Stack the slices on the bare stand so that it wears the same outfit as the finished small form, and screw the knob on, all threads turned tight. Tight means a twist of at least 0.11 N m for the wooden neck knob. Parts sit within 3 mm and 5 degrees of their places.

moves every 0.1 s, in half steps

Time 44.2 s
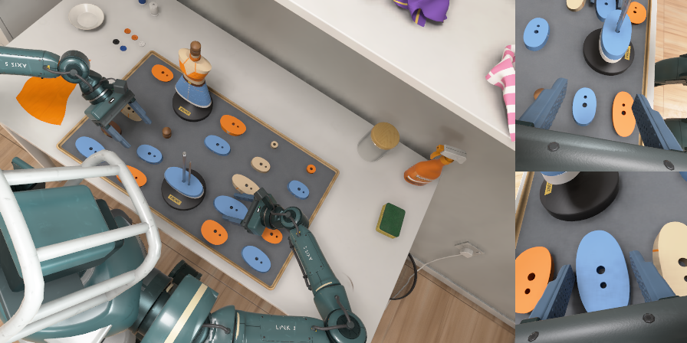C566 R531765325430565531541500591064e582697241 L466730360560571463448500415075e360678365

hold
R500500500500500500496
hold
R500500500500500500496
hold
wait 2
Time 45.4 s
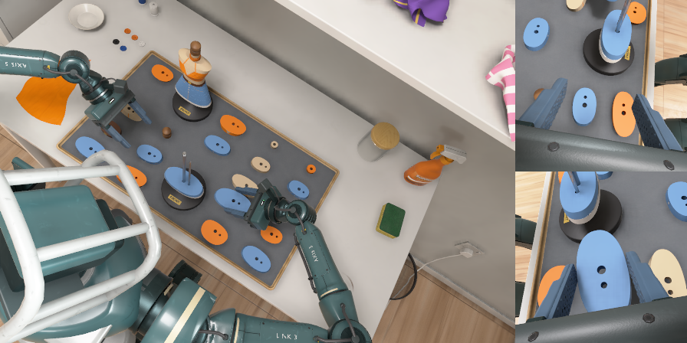C566 R530745326431565532542500591056e582691237 L466730360560571463448500415075e360678365

R488398504500500500500
R488398504
R488396504
R486396505501502502500
R483398507e496464505
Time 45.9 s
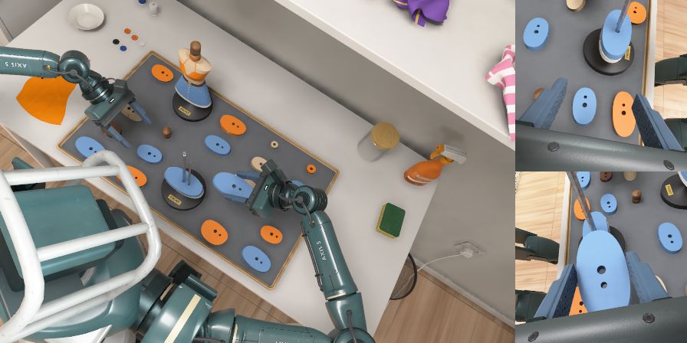C566 R526717327431565533543500590056e581684235 L466730360560571463448500415075e360679365

R477398509500502500500
R469402512500504500500
R456410515500506500500
R443422520500506500500
R424448528500508500500
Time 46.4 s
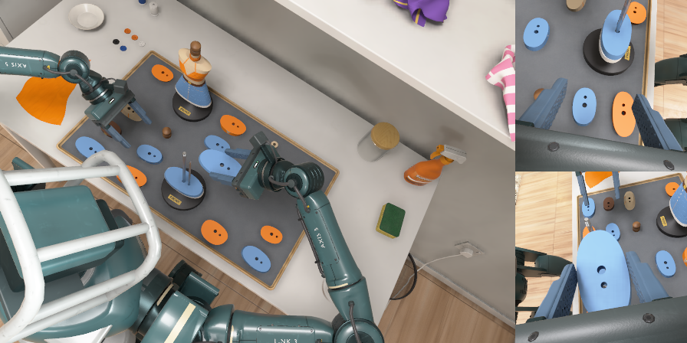C566 R515694331433565536547500588056e580673241 L466730360560571463448500415075e360679365

R412476532501510502500e487452549
R415494530501510502500
R430502526501508502500
R456514517501506502500
R479522508
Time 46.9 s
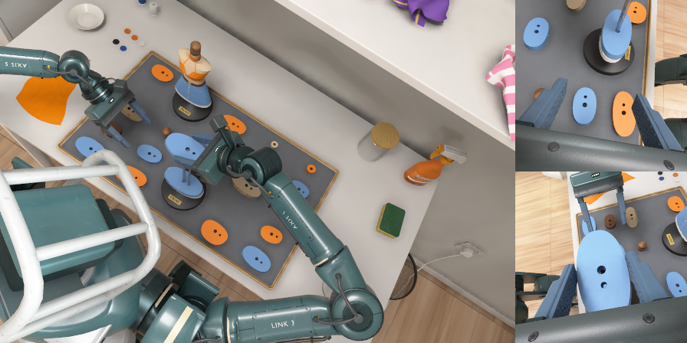C566 R497694338435565541553500585056e576663253 L466730360560571463448500415075e360678365

R494516502500502500500
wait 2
R500500500
hold
R498500501
R496502501
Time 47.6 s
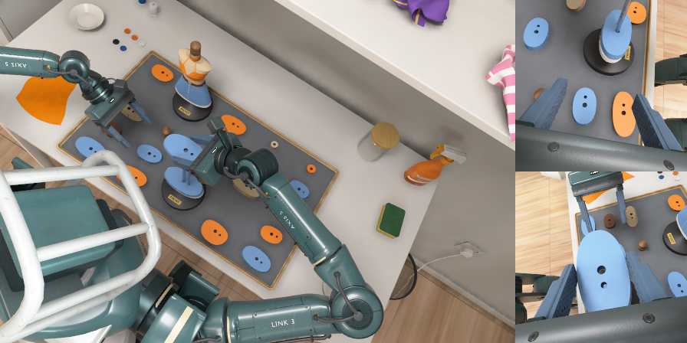C566 R496695338436565541554500584056e576663254 L466730360560571463448500415075e360678365

R496506501
R497508500
R500510500
R500510500
R500510500
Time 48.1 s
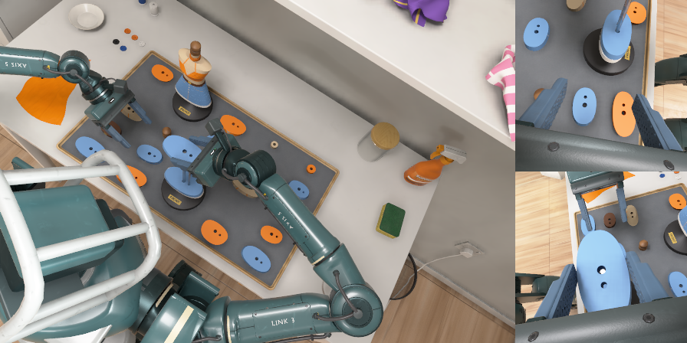C566 R496698338436565541554500584056e576664255 L466730360560571463448500415075e360678365

R500510500
R500510500
R500510500
R500510500
R500508500
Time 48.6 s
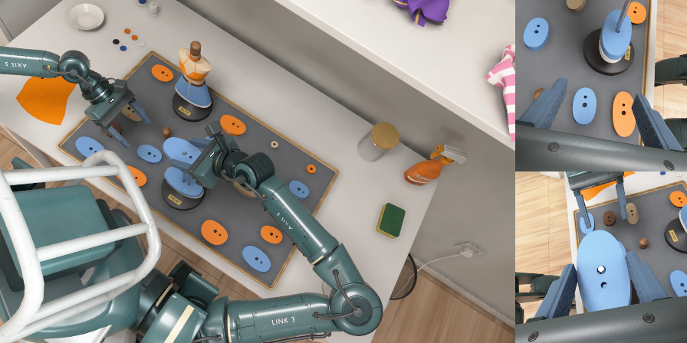C566 R496700338436565541554500584056e577664255 L466730360560571463448500415075e360678365

R500506500
hold
hold
hold
R500514500
R500530500498500501500
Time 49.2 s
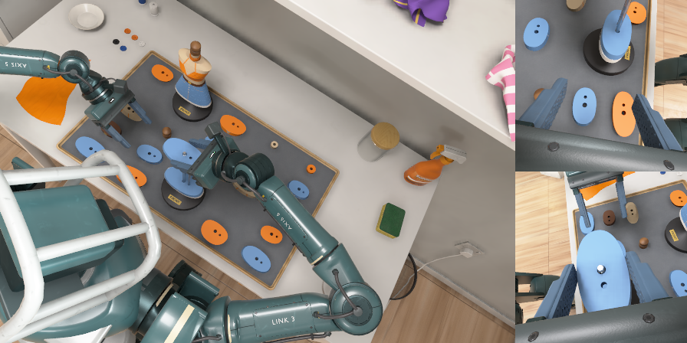C566 R496702338436565541553500584056e577665255 L466730360560571463448500415075e360678365

R500544500
R500556500e504512505
R500576500e504518509
R500594500e506524515
R500602500
